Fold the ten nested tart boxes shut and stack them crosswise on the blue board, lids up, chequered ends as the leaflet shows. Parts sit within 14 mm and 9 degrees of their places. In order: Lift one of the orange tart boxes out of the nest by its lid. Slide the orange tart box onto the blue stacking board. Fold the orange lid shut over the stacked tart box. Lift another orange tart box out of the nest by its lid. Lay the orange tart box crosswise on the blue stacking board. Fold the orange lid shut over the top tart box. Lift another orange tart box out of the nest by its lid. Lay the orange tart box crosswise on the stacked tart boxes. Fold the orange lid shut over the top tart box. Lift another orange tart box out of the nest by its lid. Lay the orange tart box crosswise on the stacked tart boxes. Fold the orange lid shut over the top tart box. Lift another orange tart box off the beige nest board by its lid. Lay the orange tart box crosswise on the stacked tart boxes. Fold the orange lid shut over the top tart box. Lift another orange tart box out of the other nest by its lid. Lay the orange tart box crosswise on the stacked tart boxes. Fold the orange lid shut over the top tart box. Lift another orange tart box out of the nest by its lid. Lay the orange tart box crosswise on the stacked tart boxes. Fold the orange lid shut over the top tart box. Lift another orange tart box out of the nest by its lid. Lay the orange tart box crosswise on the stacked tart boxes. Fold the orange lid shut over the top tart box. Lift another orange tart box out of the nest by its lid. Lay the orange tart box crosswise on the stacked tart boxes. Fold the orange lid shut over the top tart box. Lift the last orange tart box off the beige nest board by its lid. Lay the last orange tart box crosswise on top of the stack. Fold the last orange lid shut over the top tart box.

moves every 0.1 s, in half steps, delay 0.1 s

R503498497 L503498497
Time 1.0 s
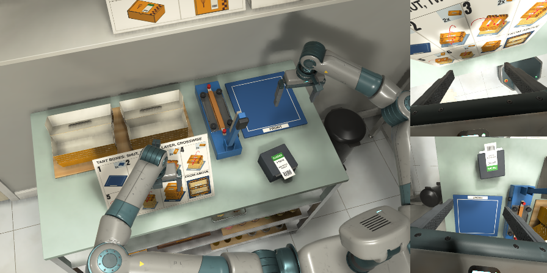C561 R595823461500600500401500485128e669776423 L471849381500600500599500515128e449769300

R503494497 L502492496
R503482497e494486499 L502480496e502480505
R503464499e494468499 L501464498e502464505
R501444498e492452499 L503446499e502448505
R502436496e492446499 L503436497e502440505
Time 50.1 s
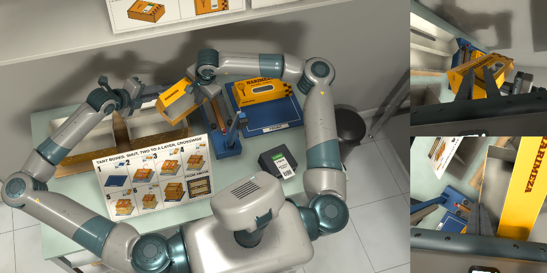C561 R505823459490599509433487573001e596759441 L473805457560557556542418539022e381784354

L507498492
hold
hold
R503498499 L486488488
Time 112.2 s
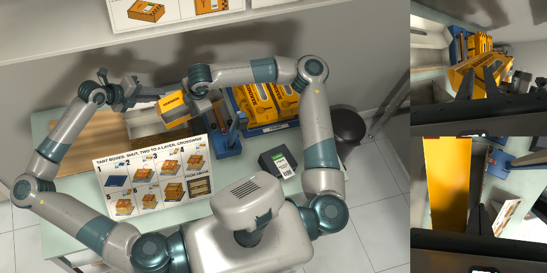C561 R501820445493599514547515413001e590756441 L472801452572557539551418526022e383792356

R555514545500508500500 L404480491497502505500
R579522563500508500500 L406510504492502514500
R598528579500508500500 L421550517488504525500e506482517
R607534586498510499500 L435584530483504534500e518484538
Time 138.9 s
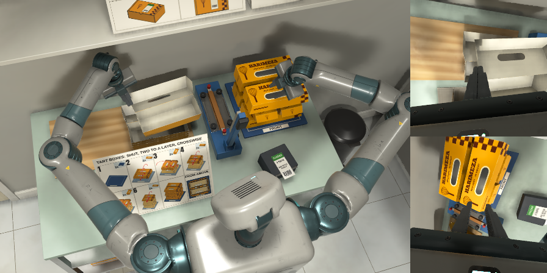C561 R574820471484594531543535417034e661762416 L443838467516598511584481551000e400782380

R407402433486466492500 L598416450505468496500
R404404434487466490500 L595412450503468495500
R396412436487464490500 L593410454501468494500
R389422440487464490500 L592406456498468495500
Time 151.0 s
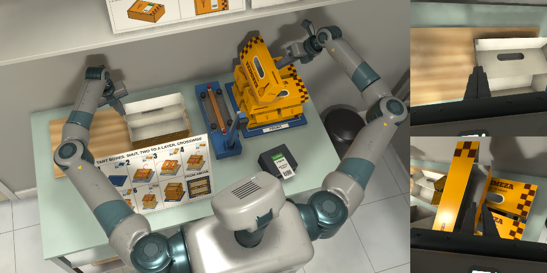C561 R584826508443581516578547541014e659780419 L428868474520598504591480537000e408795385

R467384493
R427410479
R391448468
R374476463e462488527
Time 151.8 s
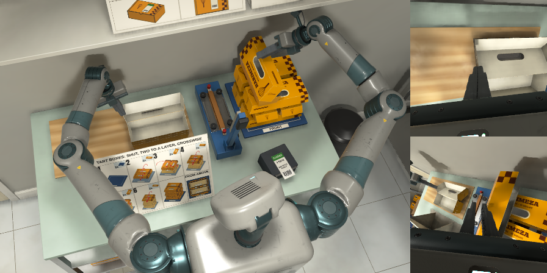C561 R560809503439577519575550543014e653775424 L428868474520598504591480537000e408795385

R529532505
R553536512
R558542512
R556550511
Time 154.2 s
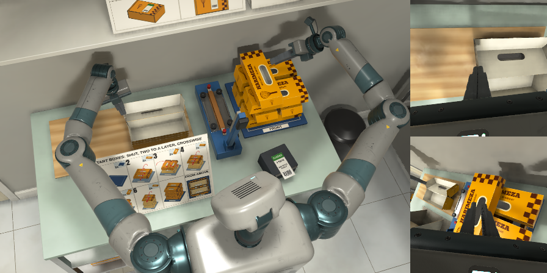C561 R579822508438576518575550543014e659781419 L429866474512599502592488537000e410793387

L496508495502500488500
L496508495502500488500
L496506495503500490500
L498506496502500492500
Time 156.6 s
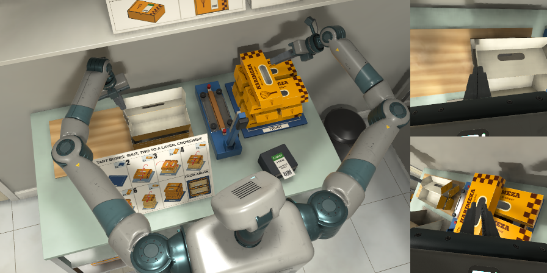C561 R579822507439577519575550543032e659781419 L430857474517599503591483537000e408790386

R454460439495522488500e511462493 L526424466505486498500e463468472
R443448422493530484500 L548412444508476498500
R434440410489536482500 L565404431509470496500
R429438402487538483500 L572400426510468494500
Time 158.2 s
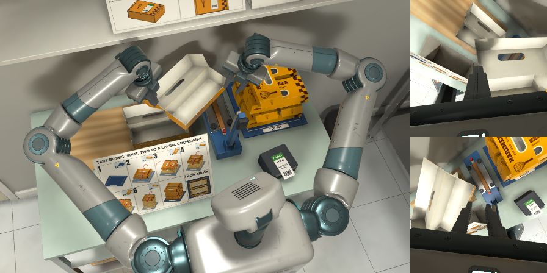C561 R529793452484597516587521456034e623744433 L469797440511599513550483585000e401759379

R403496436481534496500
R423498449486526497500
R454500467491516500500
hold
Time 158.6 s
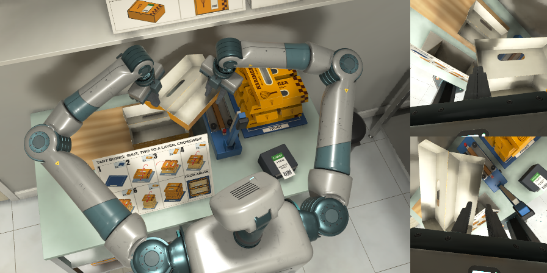C561 R515793443489599510579515441034e607740435 L469796440511599512549484585000e401758379

hold
R502498497
hold
hold
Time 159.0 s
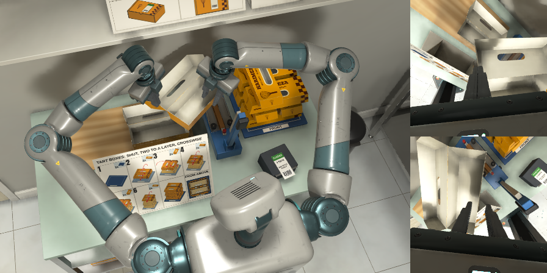C561 R515793442489599509579515440034e606740435 L470796440511599512550484585000e401758379

hold
hold
R503500499
L502498497
hold
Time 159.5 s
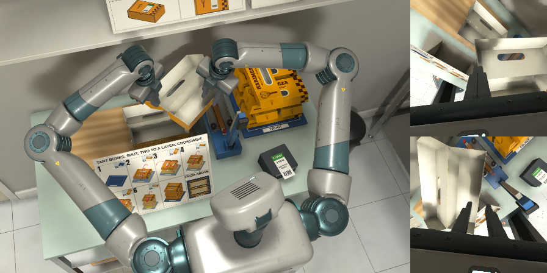C561 R515793443489599509579515440034e606740435 L469796440511599512550484585000e401758379

hold
hold
R498512499499500497500
R497528501498500496500
R496544502496500495500 L503498499
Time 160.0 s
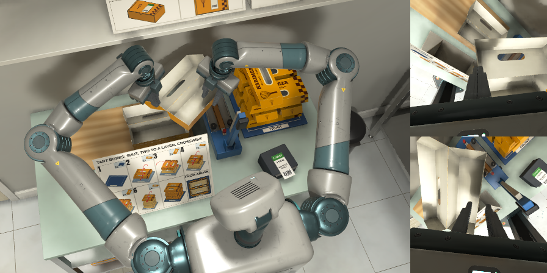C561 R515794443489599509579514440034e605741436 L469796440511599512550484585000e401758379

R494550503498500496500
R496548502
R497540501
R498526499
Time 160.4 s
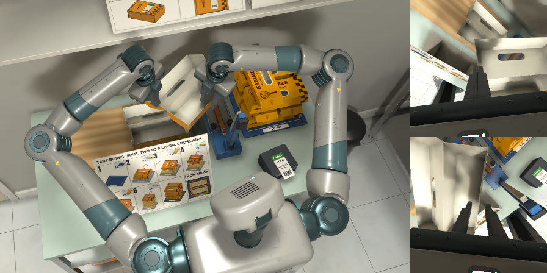C561 R514802444491599507579511440034e604745437 L469796440511599512550484585000e401758379

R499512497500500500500
L502496497
hold
R501498498500500500466
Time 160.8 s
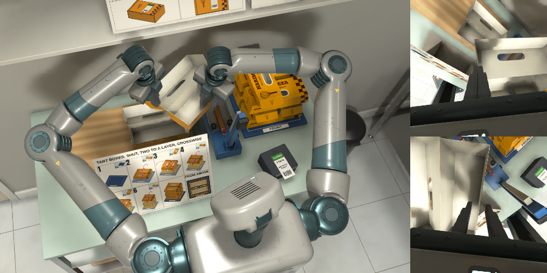C561 R513805444491599507579511440034e604746438 L469796440511599512550484585000e401758379

hold
hold
R502498497
L502498497500500500522
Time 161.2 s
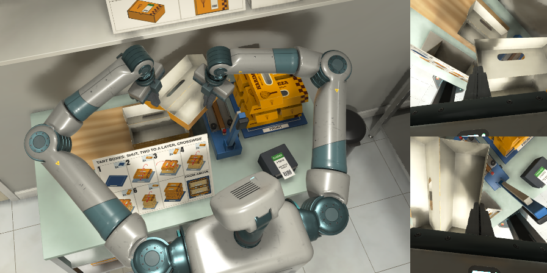C561 R513805444491599507579511440001e604746438 L469796440511599512549484585000e401758379

hold
L502498497
hold
L500496496
L490486485
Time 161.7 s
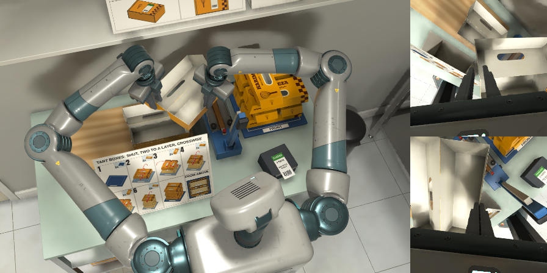C561 R513805444492599507579511440001e604746438 L469796440511599512550484585022e401758379

L478478474504500498500
L466492458511500493500
L461516451519502488500
L472542461527504481500
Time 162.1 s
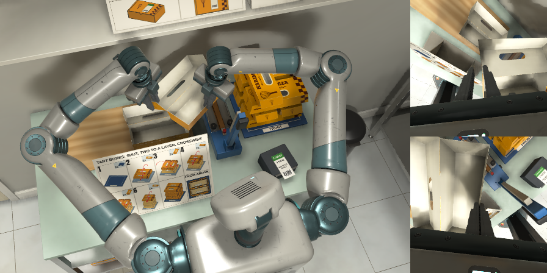C561 R513805444491599507579511440001e604746438 L466794436513598516549480585022e394760372

L486554480534504476500
L500560496538506473500
L507560504541506473500
L510560503541506473500
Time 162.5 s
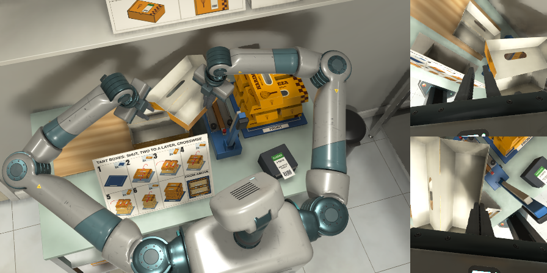C561 R513805444492599507579511440001e604746438 L463803433526591533547458578022e383773358

L510558503541506473500
L510558503541506473500
L511556504541506473500
L522556515541506473500
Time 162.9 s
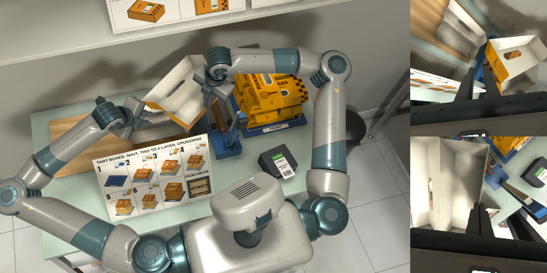C561 R513805444492599507579511440001e604746438 L464813434540576551542435564022e376786343

L535552527540506474500
L558538551530504480500
L570514572519502488500e533548563
L542472579
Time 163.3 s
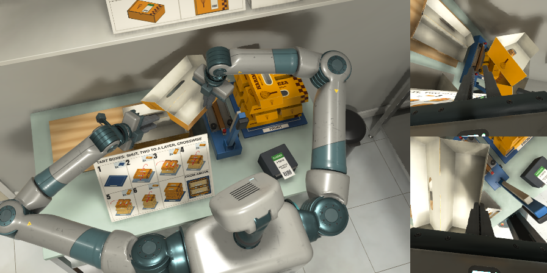C561 R513805443492599507579511440001e604746438 L470821439550559563534419548022e377797340

L500434573
L472396553
L473372528
L497364501
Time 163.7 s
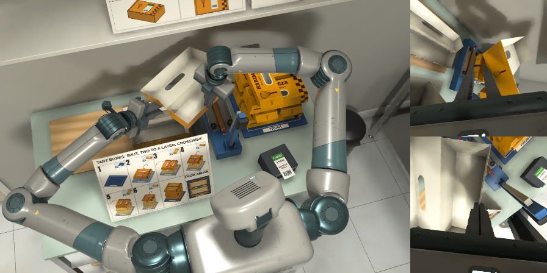C561 R513805445492599508577512438001e604746438 L471811451551557564532418547022e379792347

L529368477e506436533
L562390455e512442539
L581414442e516450541
L580448440e516466537
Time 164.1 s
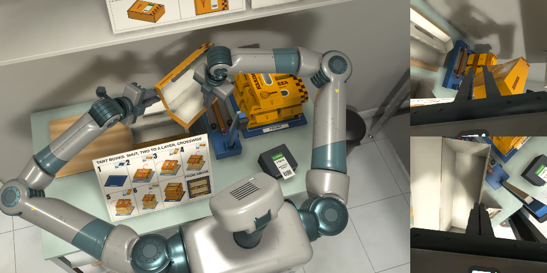C561 R513805444491599507578512438001e604746438 L475792447552556565532417546022e380782353

L565474447
L541490464
hold
hold
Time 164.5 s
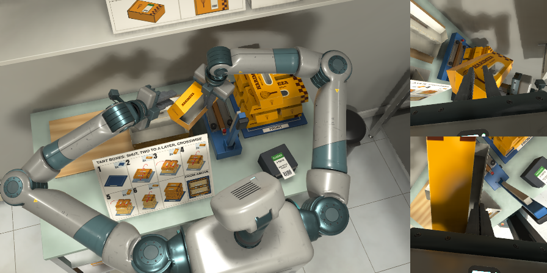C561 R513805444491599507579511440001e604746438 L484787440551557565532418547022e382780356

hold
hold
R502498501 L489490482
R505498503 L468482468
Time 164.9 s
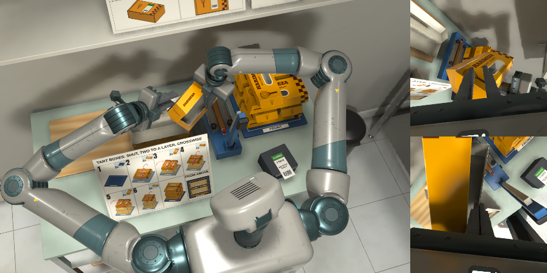C561 R513805444491599507580511441001e604746438 L484787440551557565533418547022e382779356

R519500515500502500500 L434470451500504500500
R539502529501498503500 L407472445497504501500
R567504547501490507500 L406508472492510507500
R590506565500484509500 L418556506483514513500
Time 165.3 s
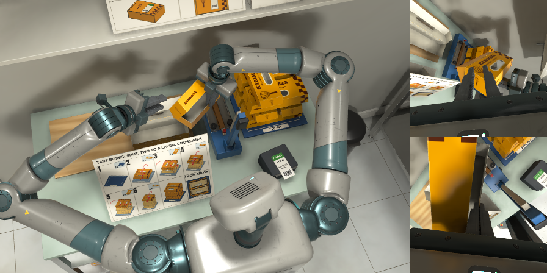C561 R518805448490599507581512442001e609748438 L471784432552558563534418547022e376778342

R608510577501478510500 L436596540477520519500
R617512582501478510500 L444618558476522523500
R619514579501476510500 L444624562476524523500
R618512572500476512500 L441624559477524524500e526524556
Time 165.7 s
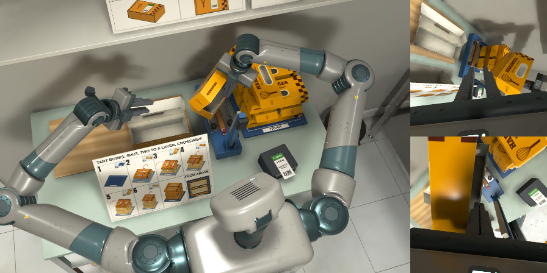C561 R535807461484598506586517452001e627755434 L461801440551571549548429552022e377783345

R619512565502476513500e599536464 L441622556476522526500
R622512560503478511500 L441622556478522527500
R626514558503478511500 L440622558480522528500
R630516555503476511500 L440624560481522529500
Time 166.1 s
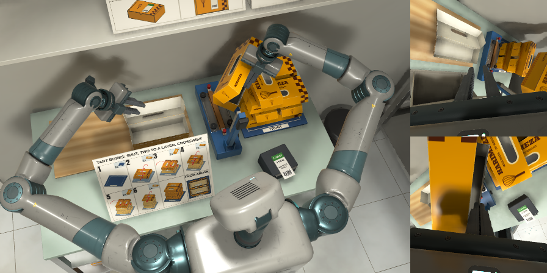C561 R554809471476597504590523464001e643761428 L451821450547582532564443552022e382786354

R630518551505476512500 L438624561480522530500
R630520546505476512500 L438622561482522531500
R632520543505476512500 L436620560484522532500
R632522543504476509500 L436618560486522533500
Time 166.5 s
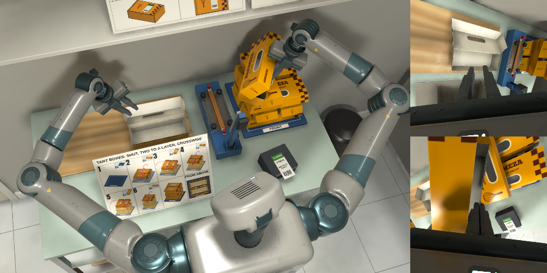C561 R575813480469595502593530477001e656767421 L441841460536591517578460548022e390790367

R630524542505476507500 L436618560486522533500
R629528544506474506500 L437614558487522532500e588514592
R626532549505472503500 L445598552489518528500
R622538553507470499500e498510503 L454576541493514524500
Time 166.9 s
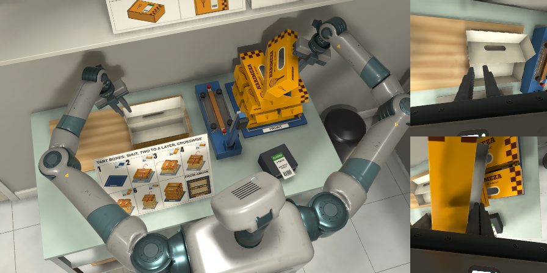C561 R596817488465594499594534492001e662771416 L431860470523597505589477540022e403793381

R609544564508466491500 L470544524497508517500
R591550575509464484500 L482522511
R555550582508464477500
R522550584507466472500 L496500500
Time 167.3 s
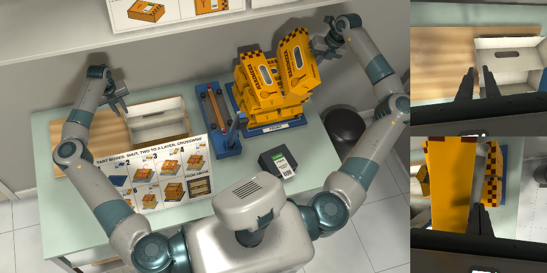C561 R612825500471596496595529511001e657772421 L428866473516599503591484537022e408794386

R493542574507472472500
R479530557506478473500
R479516534
hold
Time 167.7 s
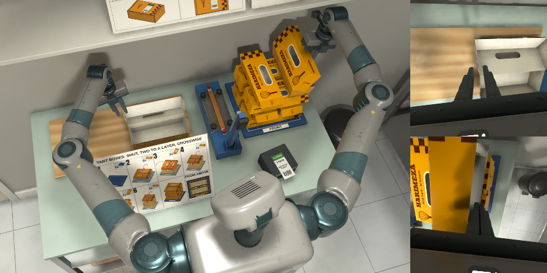C561 R611832510485599495596516525001e642772430 L428866474516599503591484537022e408794386

R494498503503498495500
hold
hold
hold
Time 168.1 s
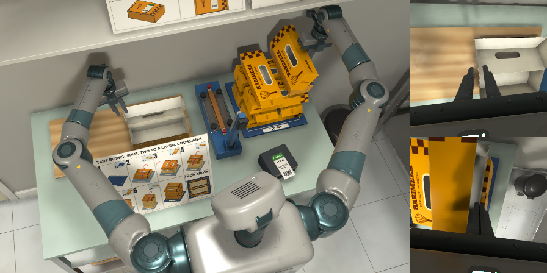C561 R610832511487599496596514526001e641771431 L428866473516599504591484537022e408794386

hold
hold
R497496494
hold
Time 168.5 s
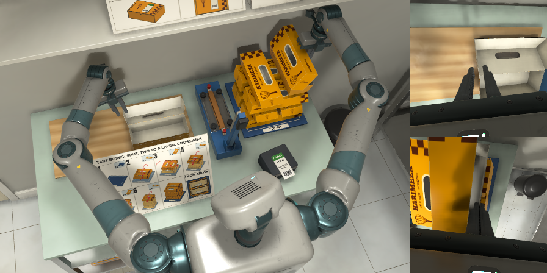C561 R610832511487599496596514526001e641771431 L428866473516599503591484537022e408794386

hold
hold
hold
R494512499 L503518499498500499500
R491526500502498501500 L506534501497500498500
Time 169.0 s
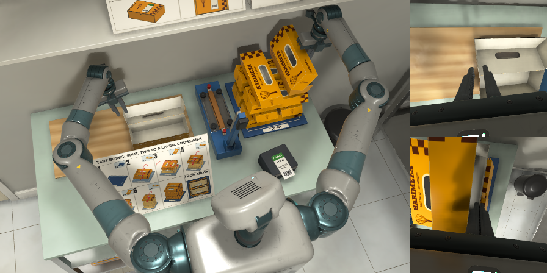C561 R610832511487599496596514526001e641772431 L428866474516599503591484537022e408794386

R489540499 L508544502
R491546500 L508538502
R494540499 L504524500498500499500
R495530497
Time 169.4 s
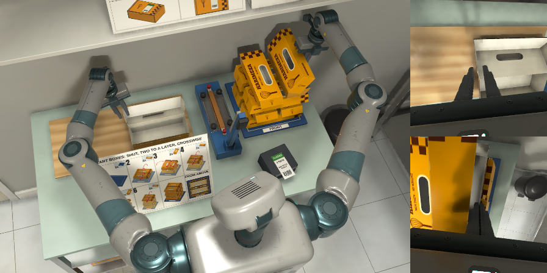C561 R608839512487599497595514527001e641775431 L429873474517599501591484537022e412797388

L500502496
R498506495501502498513 L498500495500500500478
R504502498
R507502499
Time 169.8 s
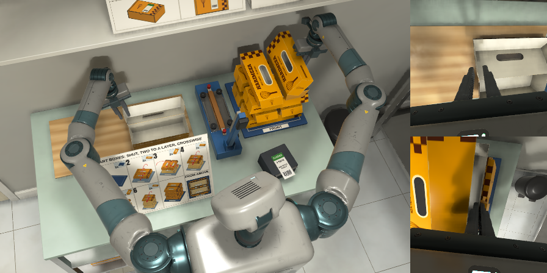C561 R608842512487599497596513526014e641776431 L429873474517599501591484537000e412798388

R507498499
R504496498502500501500
R502492497506498506500 L499498497502500497500
R502486497512496511500
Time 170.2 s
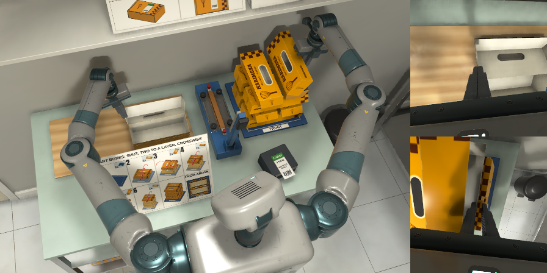C561 R609842512486599498596514526014e642776430 L429874474517598501591484537000e413798388

R502480497521496519500 L499494497503500495500
R502474497528494523500 L500490496
R504468498533494528500 L500488496502500497500
R505464498536494530500 L500488496502500497500
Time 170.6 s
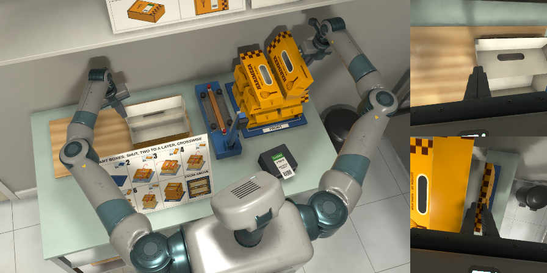C561 R610839512475596510593520531014e653778423 L429873474519598502591482537000e411798387

R507458504535494531500 L499490497
R507454508537492532500 L499494497
R508450514537492532500
R510446515535492531500
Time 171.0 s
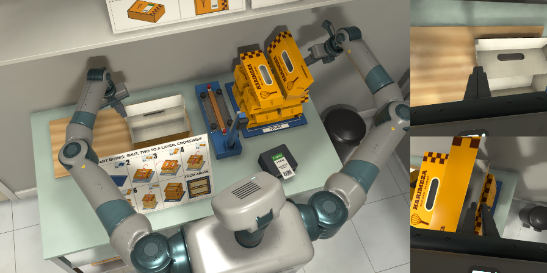C561 R611832514459587527587529540014e665780413 L429872474520598502591481537000e411797387

R510430515533494528500
R506412510527496525500
R494390503521498516500
R476384493511498509500
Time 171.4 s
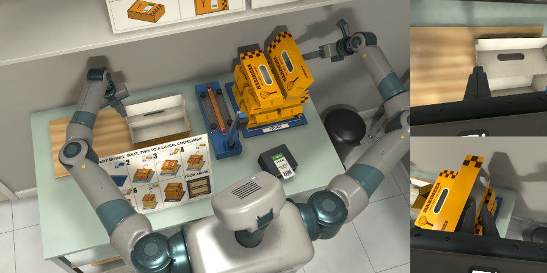C561 R613820516446575539581534547014e671781407 L429872474520598502591481537000e411797387

R441404483e491468511
R406436472
R382470465
R378492463
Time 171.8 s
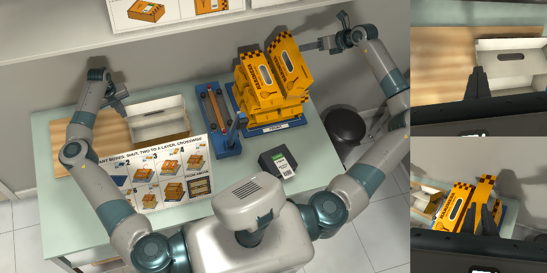C561 R601808513445573540581534548014e670776408 L429872474520598502591480537000e411797387

R396508469
R424520475
R468526487
R510528499
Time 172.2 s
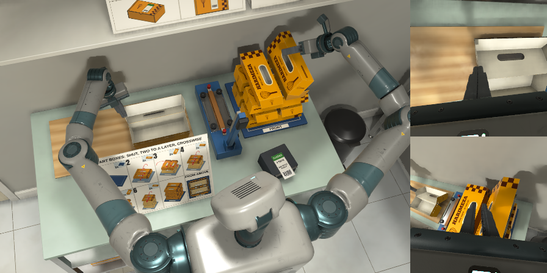C561 R587810509445573540581534548014e669777410 L429872474520598502591481537000e411797387

R542532508
R556538511
R558546512
R553552512
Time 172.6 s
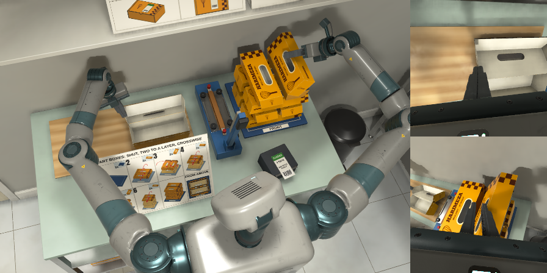C561 R595817511445573540581534548014e670780408 L429872474520598502591481537000e411797387

R543560509
R535562506
R523560504
R515554502
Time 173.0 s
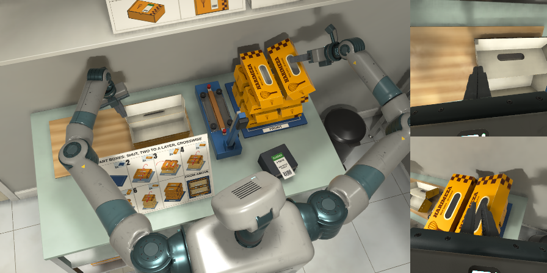C561 R601827513445573540581534548014e671783407 L429872474520598502591481537000e411797387

R507542499
R504534498
hold
hold
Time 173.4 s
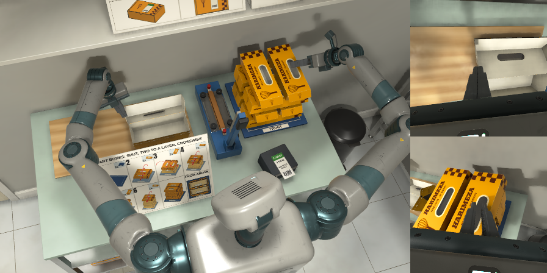C561 R602833513445573540581534548014e672786406 L429872474520598502591481537000e411797387

R505488498e495490509
R509474500
R519454504
R521440503
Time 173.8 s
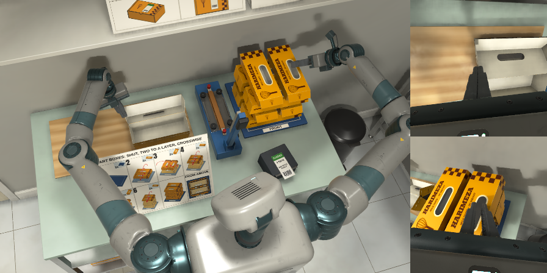C561 R604831514445573540581534548014e672784406 L429872474520598502591481537000e411798387

R521440503
R518450501
R512466500
hold
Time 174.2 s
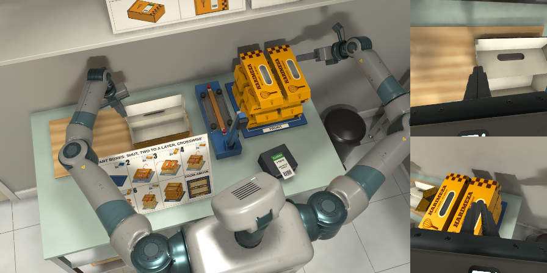C561 R607823515445573540581534548014e672781406 L429872474520598502591481537000e411798387

hold
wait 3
R497496498 L498496495
hold
hold
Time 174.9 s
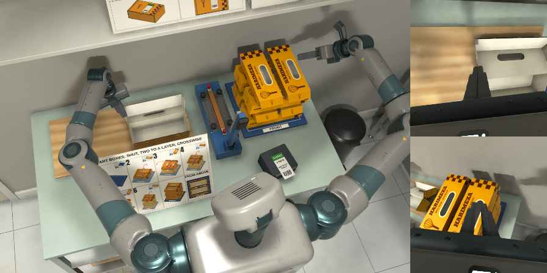C561 R607822515445573540581534548014e672781407 L429872474520598502591481537000e411798387

hold
L499496497
L499492497499500502500
L499490497498500503500
L500490496499500506500
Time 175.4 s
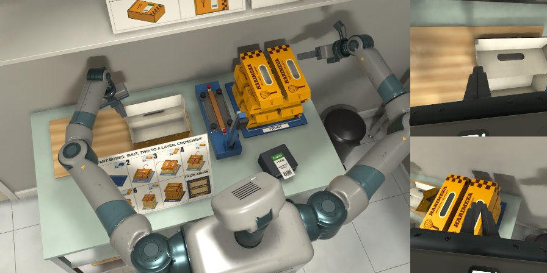C561 R607822515445573540581534548014e672781407 L429871474519598502591481537000e411797387

hold
L502494497500500504500
L499496497498500503500
L501496498498500503500
